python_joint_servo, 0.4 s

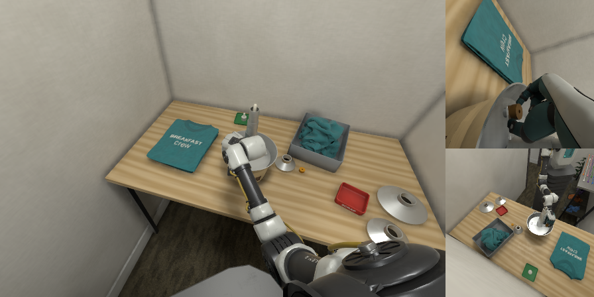R joints 16 8 94 7 -57 -35, 576 -300 143, 33 -36 -87, 87 47 14, 15, tips 17 26 124, 16 68 125, 6 44 66, -9 40 58, -21 40 53. Torso joints 446. Base. Head -23 46. Camera 65 -36 750, 64 -27 -72, -39 -92 0
arm.servo_j([0.283, 0.132, 1.634, 0.117, -1.003, -0.618])
arm.gripper.move(0.015)
arm.move_thumb(0.017, 0.026, 0.124)
arm.move_index(0.016, 0.068, 0.125)
arm.move_middle(0.006, 0.044, 0.066)
arm.move_ring(-0.009, 0.040, 0.058)
arm.move_little(-0.021, 0.040, 0.053)
torso.move(0.446)
base.move(0.000, 0.000, 0.000)
head.move(-0.399, 0.799)

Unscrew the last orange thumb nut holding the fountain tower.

arm.servo_j([0.426, -0.064, 1.347, -0.631, -1.112, 0.248])
arm.gripper.move(0.018)
arm.move_thumb(0.016, 0.024, 0.124)
arm.move_index(0.016, 0.070, 0.125)
arm.move_middle(0.006, 0.043, 0.070)
arm.move_ring(-0.009, 0.040, 0.062)
arm.move_little(-0.021, 0.039, 0.056)
head.move(-0.397, 0.799)
